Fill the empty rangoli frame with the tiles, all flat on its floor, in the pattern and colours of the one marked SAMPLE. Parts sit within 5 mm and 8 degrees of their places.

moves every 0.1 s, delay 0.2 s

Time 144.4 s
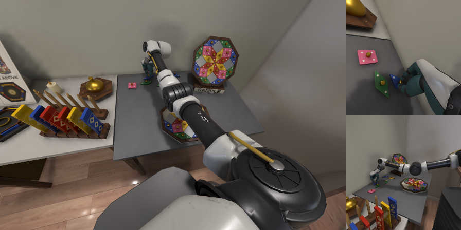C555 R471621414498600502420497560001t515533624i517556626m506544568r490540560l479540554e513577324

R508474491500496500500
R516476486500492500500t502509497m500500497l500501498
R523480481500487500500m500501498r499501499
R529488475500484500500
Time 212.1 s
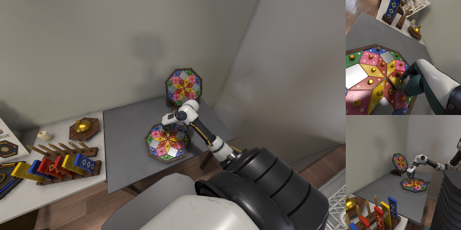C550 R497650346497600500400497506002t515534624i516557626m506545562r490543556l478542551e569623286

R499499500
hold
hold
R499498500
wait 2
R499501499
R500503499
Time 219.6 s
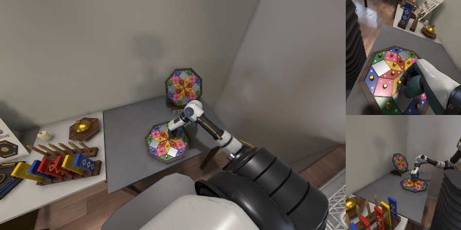C550 R508654336506597477400505493003t515530624i516555626m506543574r490540566l479539560e579616290

Ri501497498m500500497r500500497l501500497
Rt500506499i500497499
Rm500500497r500500497l501500497
Rm500500497r500501498
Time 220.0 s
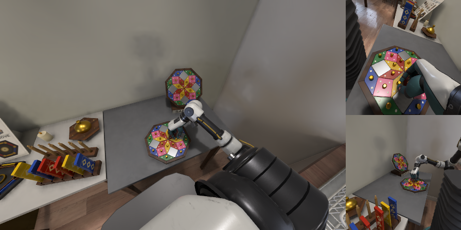C550 R508654336506597477400505493002t515532624i516554625m506543572r490540564l479539558e579616290

R499496500i501495498r500501498l500501498
R499493500r500501498
R499490499505501502500
R500490497511501504500t501506499i501495499m500501499
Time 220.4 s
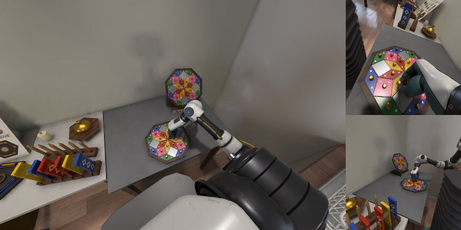C550 R508653336506597477400505493001t515532624i516553625m507543569r490541562l479540555e579616291

R500492494516502505500
R499495493517502506500l500500499
R498497494512501505500t501505499i501494498m500500499r500500499
Rt501506499
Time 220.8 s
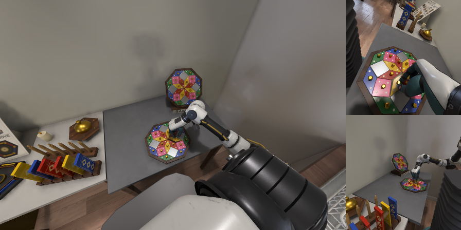C550 R508650336499600495400499496000t515533624i517552626m507544568r490541561l479540555e590609287

Rm500500499
Rt501507498
Ri501494498m500500499r499501499
R499499500501500500500t501507498l500501499
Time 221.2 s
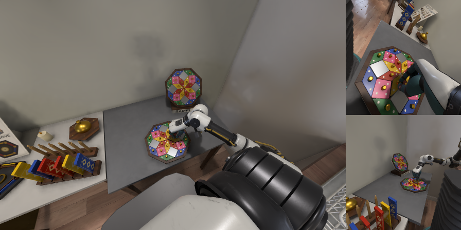C550 R508650335497600500400497496000t515534624i517551625m507544567r490541560l479540554e592608286

R499499499504498500500i501493498m500500499
R498500498507497500500r500500499
R498501498507497500500i501492497m500500499
R499503498505498499500t501507499i501494498r500501499l501500499
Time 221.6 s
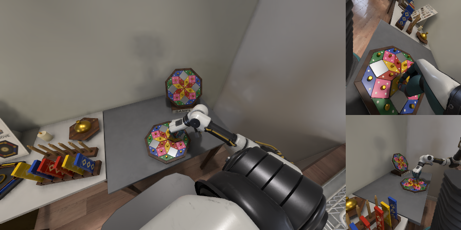C550 R508650335497600503400497494000t515536624i517550625m507544566r490542559l478541553e593608285

R499504499t501508498i501494497m500500498r500501498
R499503499m500501498l500500499
Rl500501499
Rt500504499i500496499l500500499
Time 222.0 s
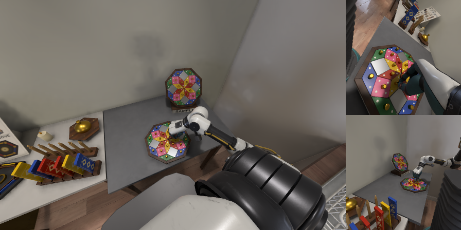C550 R508652335497600509400498492000t515538624i518548625m507544564r490542557l479541552e591610282

Rt500503499i500497499m500500501l501500500
Rt500497500i499505501m500499504r500498502l501498502
Rt500489501i498516502m500500506r500498507l501498507
Rt501488501i498520502m500498508r500499505l500499505
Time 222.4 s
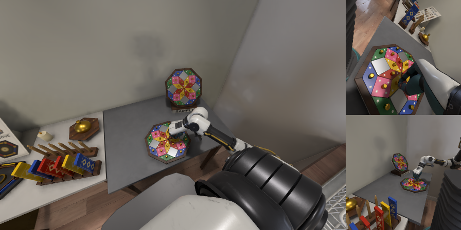C550 R508652335497600509400498492000t515536624i517548625m507545565r490542557l479541552e591610282

R499497500t500490500i498521500m500499507r500500503l500499503
R499494500t500495500i498516499r500500502l500500502
R499489500499500500500i500505499r500500502
R499485500497500500500i500499499r500500502
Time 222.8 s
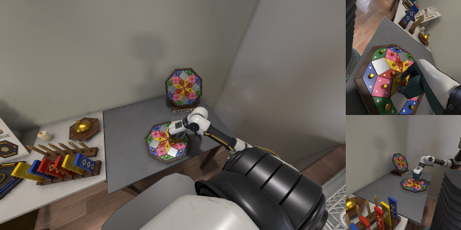C550 R508651335497600509400498492017t515525624i515570626m507543574r490541563l478539558e592609283

R499484500497500500500r500500502l500500501
hold
hold
R498499499
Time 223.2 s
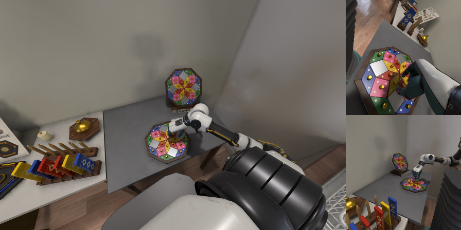C550 R508646335497600506400498492017t515524625i515570625m507543574r490541565l478539559e595604288

hold
R498498500t500495500i500505500
R496491502499500500500t500485500i500515500
R492483505498500500500
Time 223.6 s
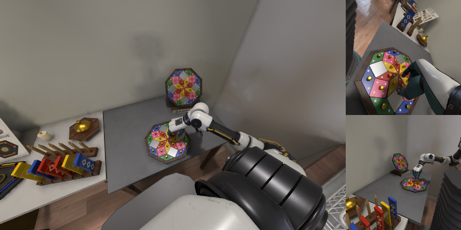C550 R508646335497600506400498492017t515524625i515570625m507543574r490541566l478539559e595604288

R486477509497500500500
R480476513497500500500
R477474514497500500500
R478472514498500500500
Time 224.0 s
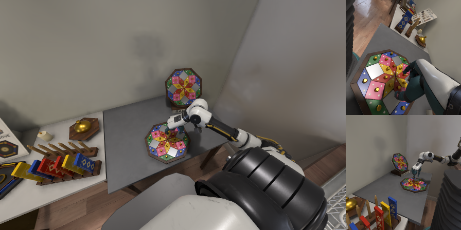C550 R504640338497600503400497492039t515510625i515584625m507543574r490541566l478539559e587608292

R482475512
R487481508499500500500
R493489504
hold
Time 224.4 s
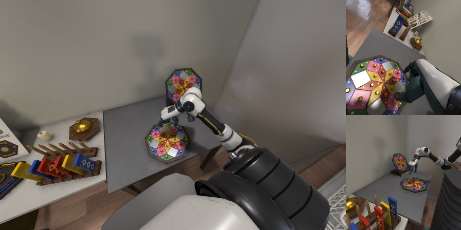C550 R497630343497600500400497492040t515509625i515584625m507543574r490541566l478539559e574615298

hold
hold
hold
R499498499
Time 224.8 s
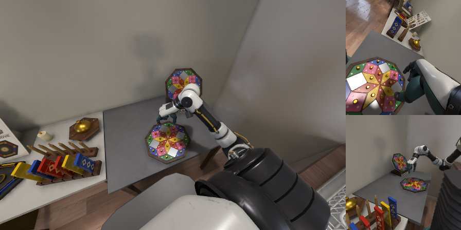C550 R496628344497600499400497492040t515509625i515584625m507543574r490541566l478539559e572615299

hold
hold
hold
hold
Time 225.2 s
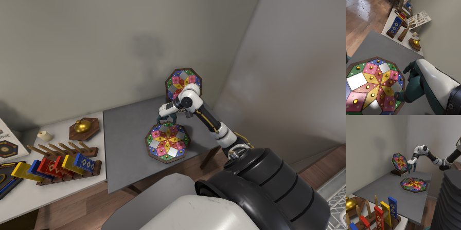C550 R496628344497600500400497492040t515509625i515584625m507543574r490541566l478539559e572615299

hold
hold
hold
hold
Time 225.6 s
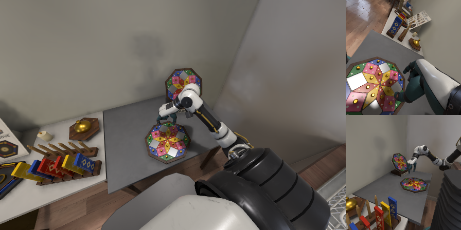C550 R496628344497600500400497492040t515509625i515584625m507543574r490541566l478539559e572615299

done
